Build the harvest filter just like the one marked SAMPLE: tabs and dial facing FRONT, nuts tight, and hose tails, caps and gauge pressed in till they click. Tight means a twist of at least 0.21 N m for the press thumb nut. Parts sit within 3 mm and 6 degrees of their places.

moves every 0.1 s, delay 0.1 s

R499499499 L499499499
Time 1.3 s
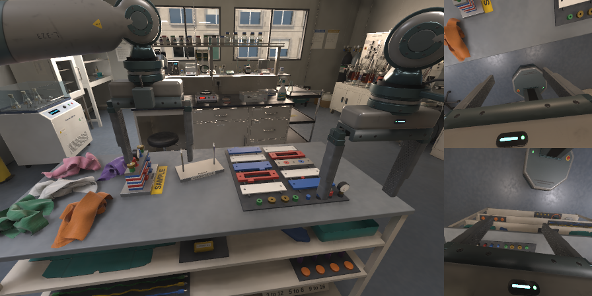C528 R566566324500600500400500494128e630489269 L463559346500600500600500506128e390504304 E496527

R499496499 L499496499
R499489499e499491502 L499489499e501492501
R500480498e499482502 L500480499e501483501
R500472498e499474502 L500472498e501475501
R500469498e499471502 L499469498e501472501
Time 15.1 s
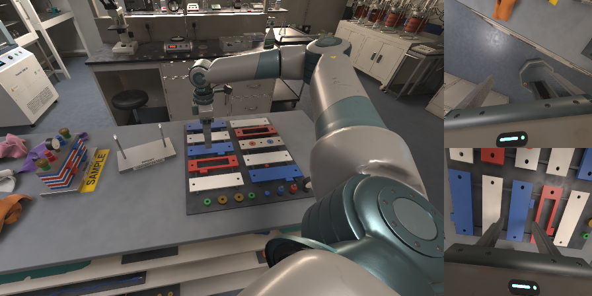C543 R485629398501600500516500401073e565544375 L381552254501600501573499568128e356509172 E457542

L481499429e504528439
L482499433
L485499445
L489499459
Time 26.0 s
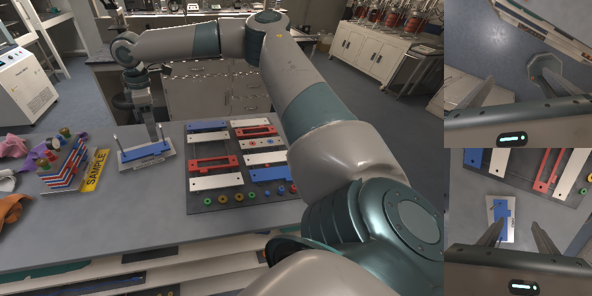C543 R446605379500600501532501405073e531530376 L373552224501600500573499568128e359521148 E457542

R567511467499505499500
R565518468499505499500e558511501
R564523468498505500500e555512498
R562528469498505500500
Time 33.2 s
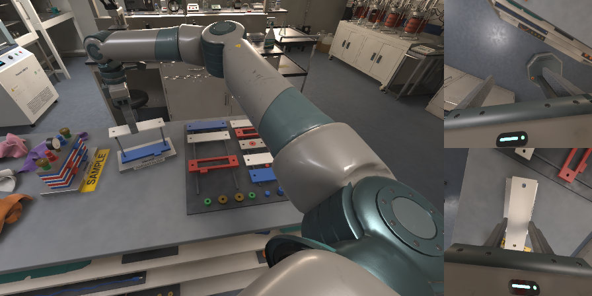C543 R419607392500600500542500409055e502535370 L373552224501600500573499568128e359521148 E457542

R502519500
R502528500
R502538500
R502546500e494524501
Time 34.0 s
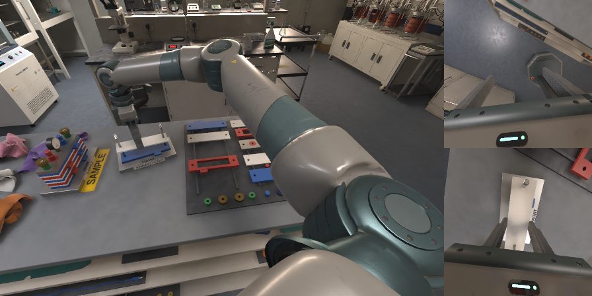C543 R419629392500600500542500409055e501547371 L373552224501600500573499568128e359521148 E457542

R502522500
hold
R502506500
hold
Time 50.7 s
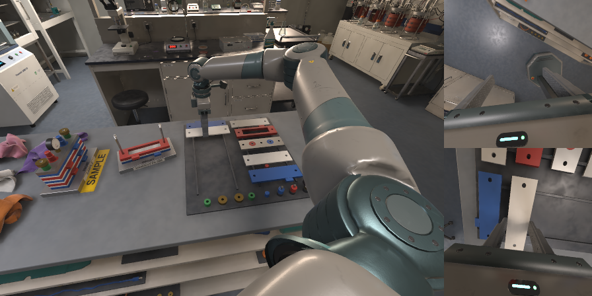C543 R480627419500600500517500401055e554544377 L373552224501600500573500568128e358521148 E457542

R475437488500495500500
R466442484500495500500
R457451480500494499500e461476499
R449460476500494499500e454478498
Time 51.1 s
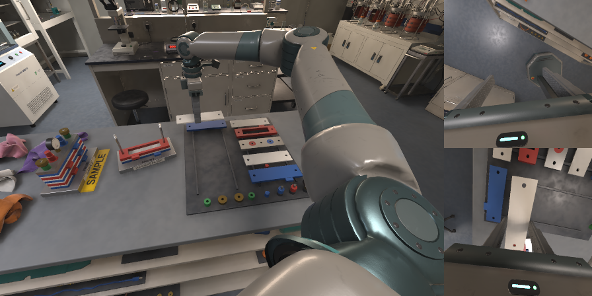C543 R471608415500600500522500403055e547536377 L373552224501600500573500568128e358521148 E457542

R443471474500494500500e449482497
R439481472500494500500e445489496
R437490471500494501500e443494495
R437497471500494501500e442497493
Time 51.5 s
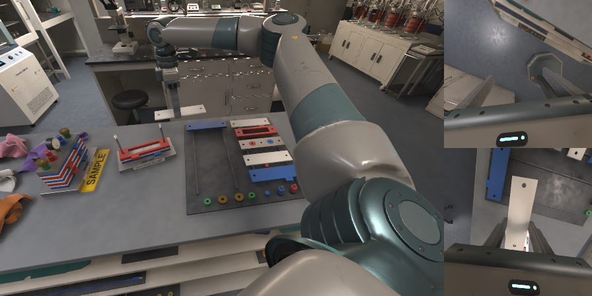C543 R452600407501600500529500404055e531531376 L373552224501600500573500568128e359521148 E457542

R437503471500494501500
R437507471500494501500
R440511472500494500500
R445513475501493500500
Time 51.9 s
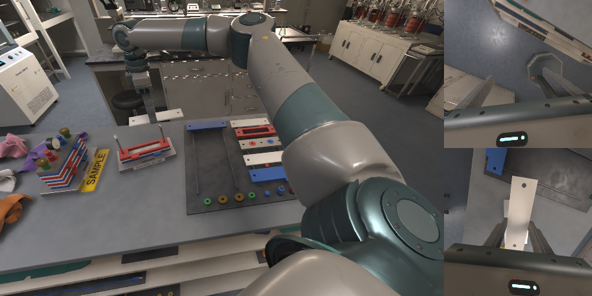C543 R431602398500600500535499406055e513532373 L373552224501600500573500568128e359521148 E457542

R458512481501493501500
R471509486501494501500
R486504493500496501500
hold
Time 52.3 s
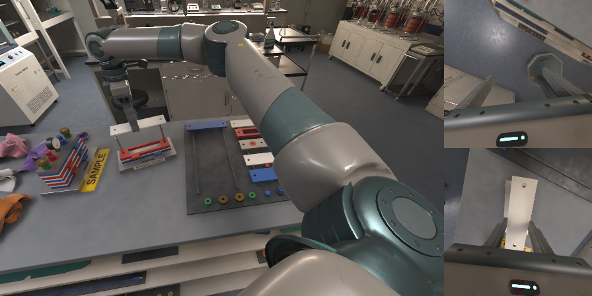C543 R419606392500600500542500409055e502534370 L373552224501600500573499568128e359521148 E457542

hold
hold
hold
hold
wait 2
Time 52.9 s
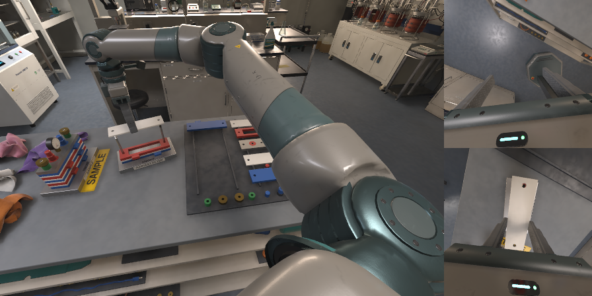C543 R419606392500600500542500409055e502535370 L373552224501600500573499568128e359521148 E457542

R503499500
Re497498499
hold
hold
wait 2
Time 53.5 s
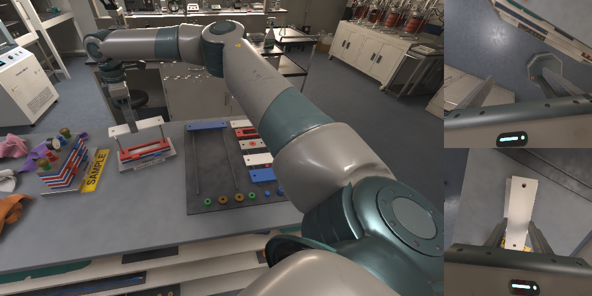C543 R419606393500600500542500409055e502534370 L373553224501600500573499568128e359521148 E457542

R501501499
R501503499
R501506499
R502509499
R502515499
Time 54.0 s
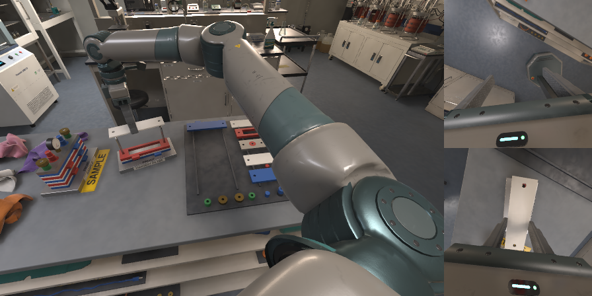C543 R419607392500600500542500409055e502535370 L373553224501600500573499568128e359521148 E457542

R502522500
R502534500
R502544500e495525502
R502549500e495525501
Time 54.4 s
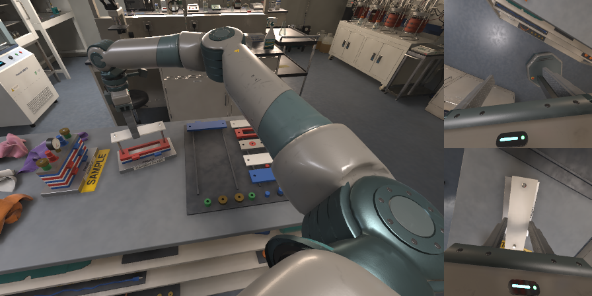C543 R419615392500600500542500409055e501540371 L373553224501600500573499568128e359521148 E457542

R501546500
R501536500
R501525499
hold
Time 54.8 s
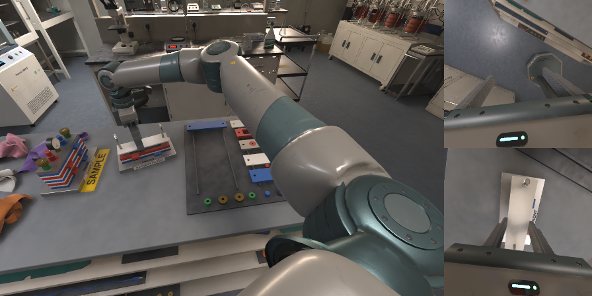C543 R419629392500600500542500409055e501547371 L373552224501600500573499568128e359521148 E457542

R502506499
hold
hold
hold
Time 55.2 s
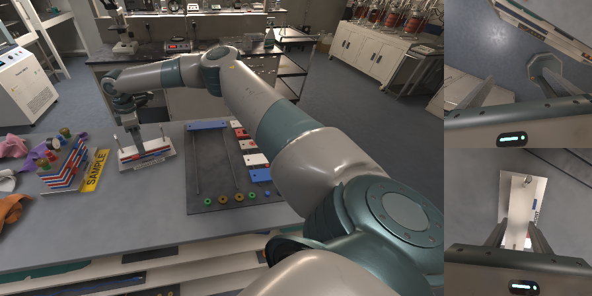C543 R419632392500600500542500409055e501548371 L373552224501600500573499568128e359521148 E457542

R501499500500500500510
R501499500500500500509
hold
hold
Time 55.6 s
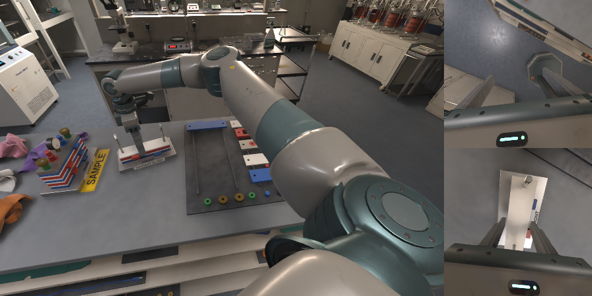C543 R419632392500600500542500409064e501548371 L373552224501600500573499568128e359521148 E457542

R502494500500500500509
R502486500
R502477500
R502469499
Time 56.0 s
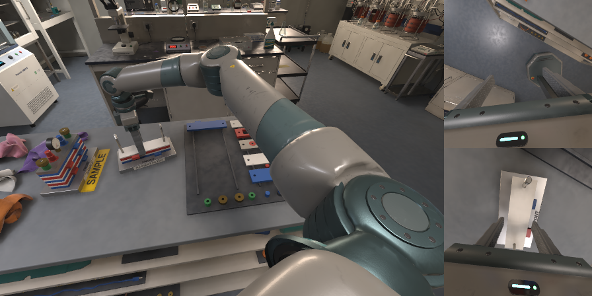C543 R419629392500600500542500409073e501546371 L373552224501600500573499568128e359521148 E457542

R502467499500504500500
R503469499500509500500
R507471499500517500500e503482499
R511468498500525500500
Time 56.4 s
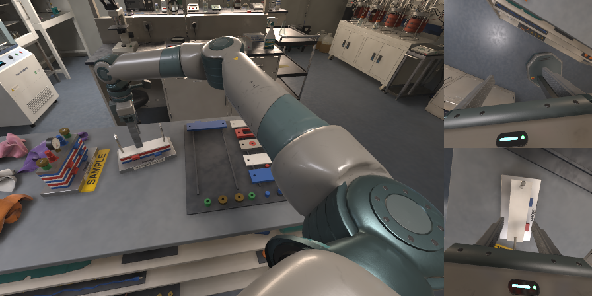C543 R420619392500600500535500406073e502541371 L373552224501600500573499568128e359521148 E457542

R520463497500534500500
R532460494500542500500
R546462491500548500500e544471507
R557467489500550500500
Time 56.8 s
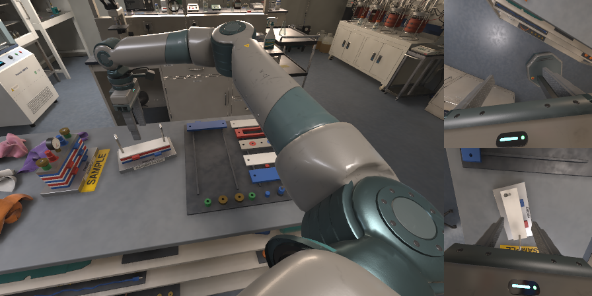C543 R428607391500600501494501400073e512532373 L373552224501600500573499568128e359521148 E457542

R566475487499550500500
R571483486499548500500
R574489485499545500500e570489504
R575495485499542499500e571493501
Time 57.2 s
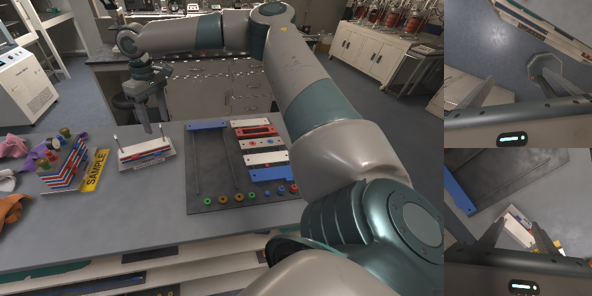C543 R449601386499600501443501418073e534526375 L373552224501600500573499568128e359521148 E457542

R576498485499540499500e570497498
R576502485499539499500e571503495
R575505485499538500500e571508492
R575508484499537500500e572512489
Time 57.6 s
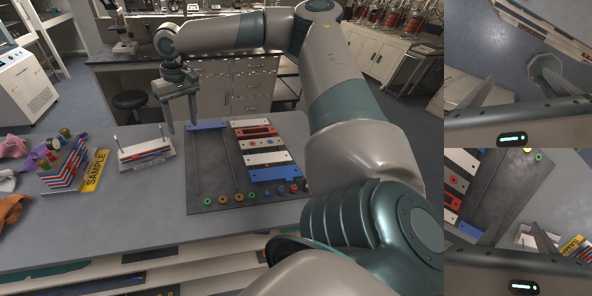C543 R472601382500600501413500450073e557525373 L373552224501600500573499568128e359521148 E457542

R574510484499537500500
R574512485499536499500
R574514485499536499500
R573516485499536499500
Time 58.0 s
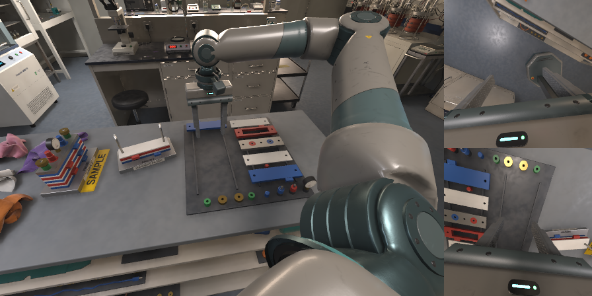C543 R495604377500600501401500488073e580532368 L373552224501600500573499568128e358521148 E457542

R573517485499537500500
R572519485499538500500
R572521485499540499500
R570523485500541499500
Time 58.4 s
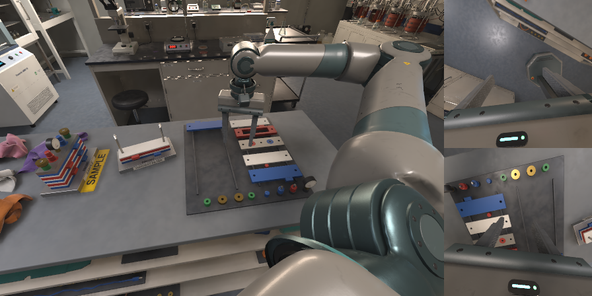C543 R518610373499600500405499530073e603546358 L373552224501600500573499568128e358521148 E457542

R569525486500544499500
R566528486500547499500e551550450
R561530487500549499500e544546450
R552531488500549499500e536535454
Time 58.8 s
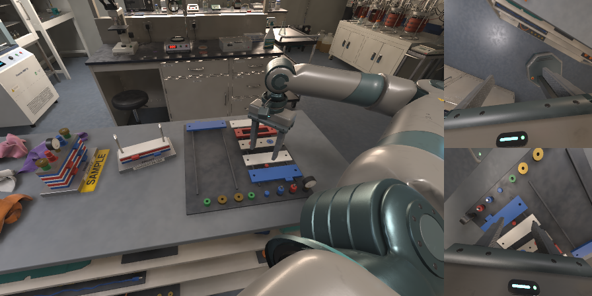C543 R539619368499600500431499573073e620562342 L373552224501600500573499568128e358521149 E457542

R540528491500546499500e526525463
R527524494500541499500e518514474
R516518496500532500500
R508513498500523500500
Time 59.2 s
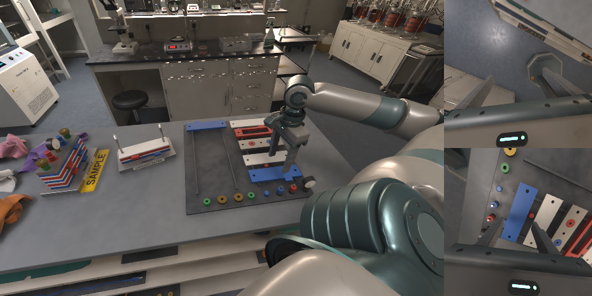C543 R550628366500600500472500596073e627569331 L372552224501600500573500568128e358521149 E457542

R504508498500514500500
hold
hold
R501499499
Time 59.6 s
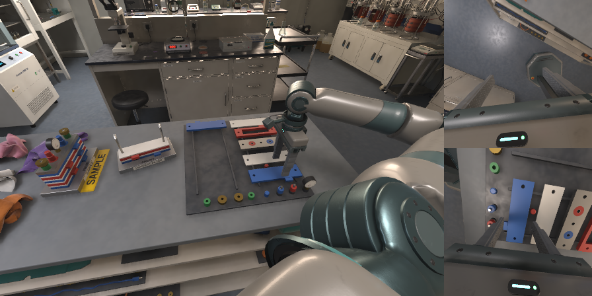C543 R551630366500600500485500599073e628569330 L373552224501600500573500568128e358521149 E457542

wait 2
R500505499
R500512499
R500519499
R501522499
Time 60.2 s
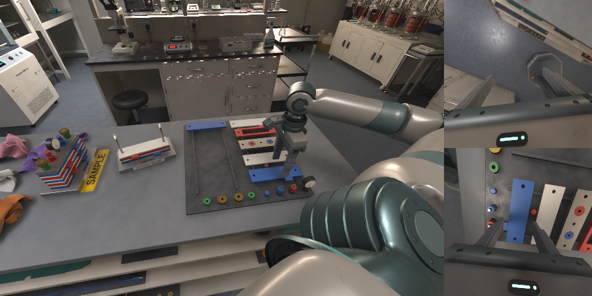C543 R551632366500600500484500599073e628569330 L373552224501600500573500568128e358521149 E457542

R501521499
R501518499e500503499
R500512498
R500506499
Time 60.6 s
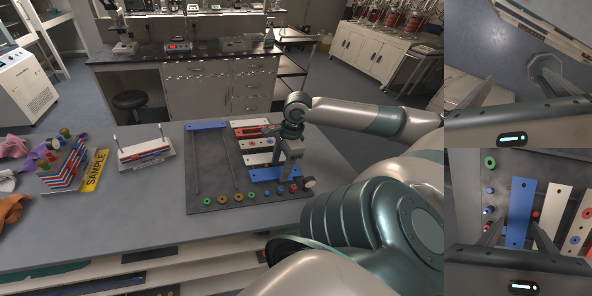C543 R551639366500600500484500599073e628569330 L373552224501600500573500568128e358521149 E457542

hold
R500499499500500500470
hold
hold
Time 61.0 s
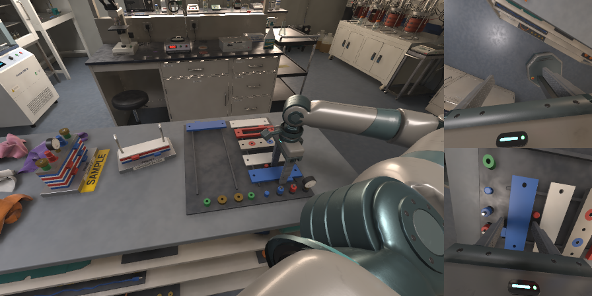C543 R551640366500600500484500599057e628569330 L373552224501600500573500568128e358521149 E457542

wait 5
R499499499
hold
hold
hold
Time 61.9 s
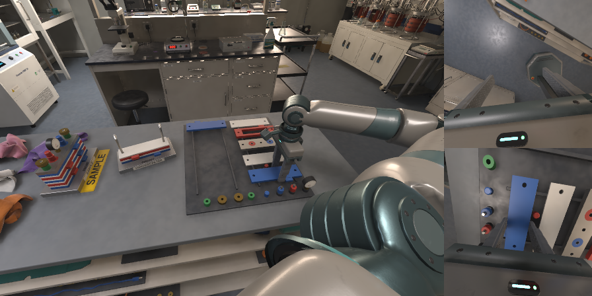C543 R551640366500600500484500599055e628569330 L373552224501600500573500568128e358521149 E457542

R500490499
R499481499
R492469500500499500500
R482462502500497500500
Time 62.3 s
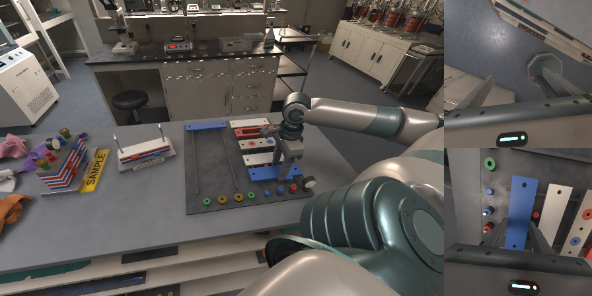C543 R550636366500600500484500599055e627569331 L372552224501600500573500568128e358521149 E457542

R466459505500495500500
R451461507500495500500
R439466509500495500500
R433470509500495500500
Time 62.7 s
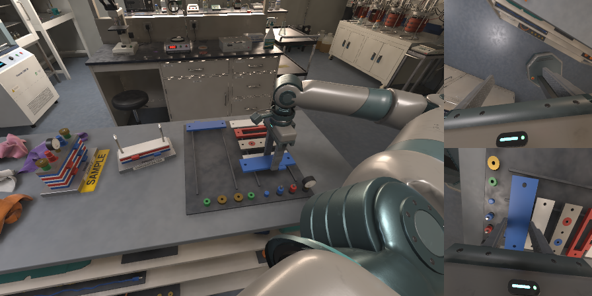C543 R537624368500600500479500598055e618559344 L372552224501600500573500568128e358521149 E457542

R430474509
R429476509500496501500e436454548
R428479509500496501500e432455543
R428480510e431456537
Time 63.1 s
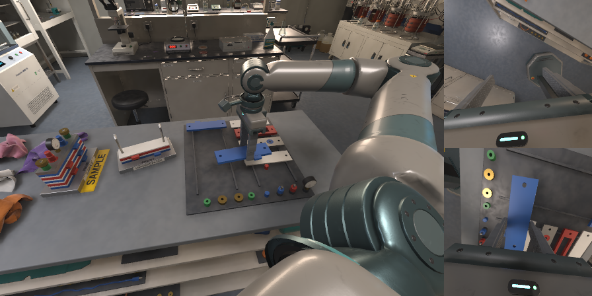C543 R515616371501600500475501597055e598545361 L373552224501600500573500568128e358521148 E457542

R428482511501497501500
R427483511501497501500
R427485511501496501500
R427486510500496501500
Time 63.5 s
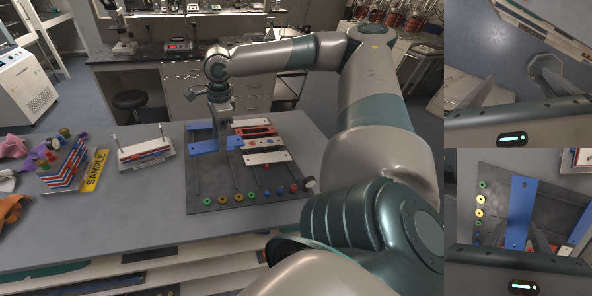C543 R491611375501600500471500596055e575533370 L373552224501600500573500568128e358521148 E457542

R427487510500496501500e425478514
R427487511500497501500
R427488511501497501500
R427489511501497501500
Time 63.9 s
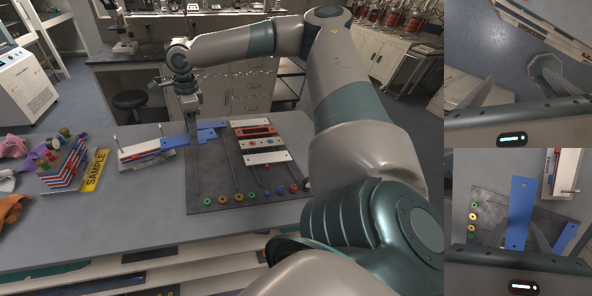C543 R468607379501600499468501595055e552527374 L373552224501600500573500568128e359521148 E457542

R427491511501496501500
R427492511501496501500
R428494511501495501500e426500493
R432496510501494501500e429502490
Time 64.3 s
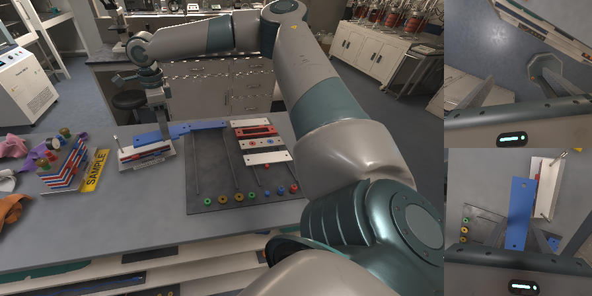C543 R444605383501600500464501593055e528525374 L373552224501600500573500568128e359521148 E457542

R446499508501494501500
R462501506501495501500
R480502504
R493500503500498501500
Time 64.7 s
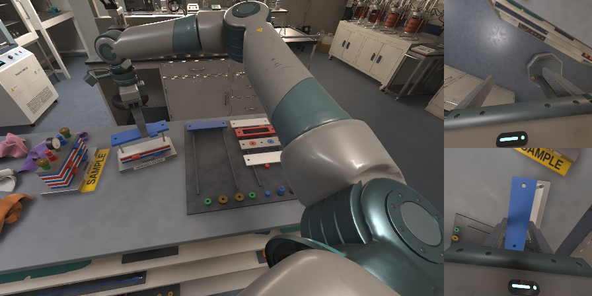C543 R429605385501600500458500591055e513527372 L373552224501600500573499568128e359521148 E457542

hold
hold
hold
hold
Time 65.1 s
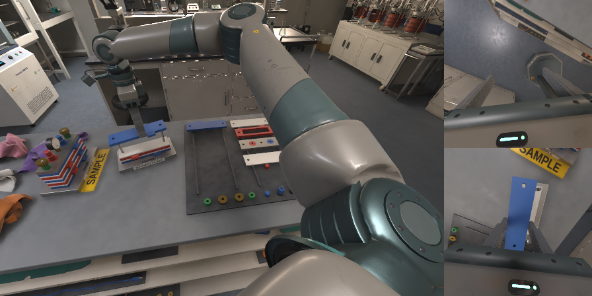C543 R429605386500600500458500591055e512527372 L373552224501600500573499568128e359521148 E457542

hold
hold
R503499500
hold
hold
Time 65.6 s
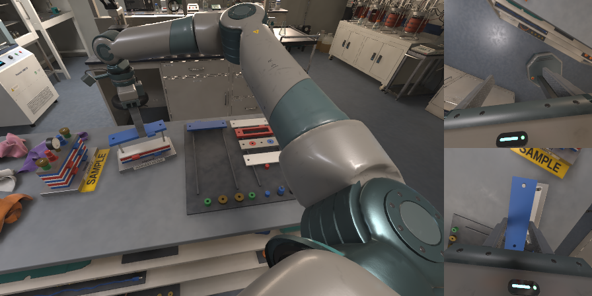C543 R429605386500600500458500591055e512527372 L373552224501600500573499568128e359521148 E457542

hold
hold
R499499503
R497499509
R493499517
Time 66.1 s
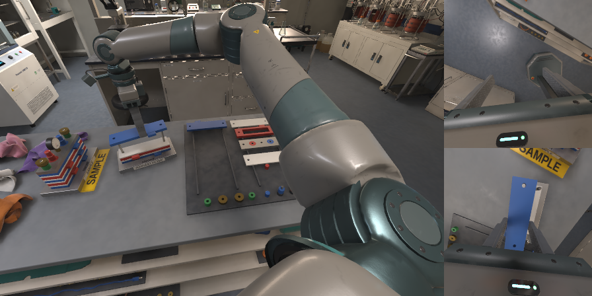C543 R428605387500600500458500591055e512527372 L373552224501600500573499568128e359521148 E457542

R490499523
R490499523
R492499519
R496501511501500501500
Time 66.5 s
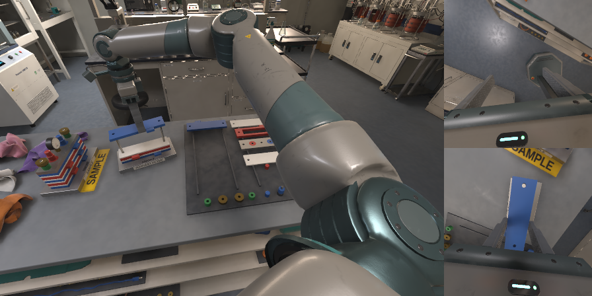C543 R425605394501600499458501591055e507530371 L373552224501600500573499568128e359521148 E457542

R499502505
R501504502
R501505500
R501506500
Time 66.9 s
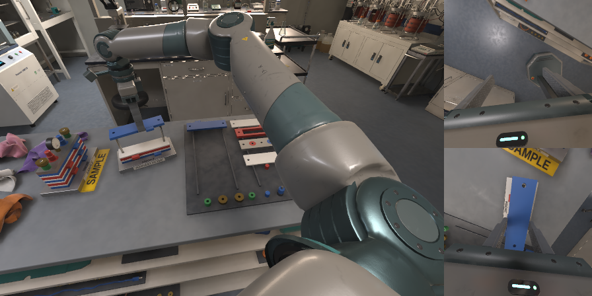C543 R425607395500600500458500591055e506531371 L373552224501600500573499568128e359521148 E457542

R501507500
R502513500e496505500
R502521500
R502533500
